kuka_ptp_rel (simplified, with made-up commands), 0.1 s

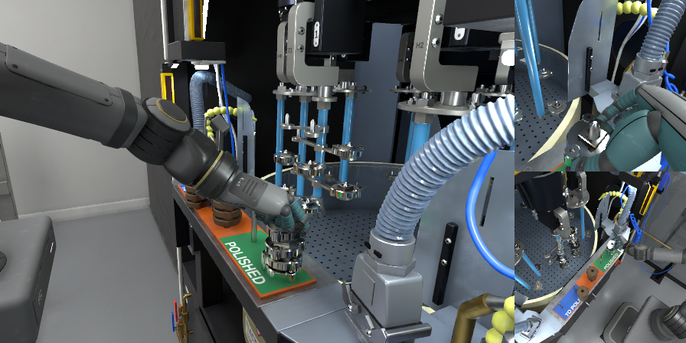R joints 99 53 86 126 64 -38 -49, 506 -177 954, 54 29 -79, 47 -88 0, 31, tips 13 9 105, 13 68 105, 5 38 53. Torso joints 523. Base. Camera 283 -549 1163, 41 86 -29, 90 -43 1

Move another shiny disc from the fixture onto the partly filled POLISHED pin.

PTP_REL {A1 -0.08, A2 0.12, A3 -0.19, A4 0.04, A5 -0.34, A6 -0.02, A7 0.22}
GRIP(15.9)
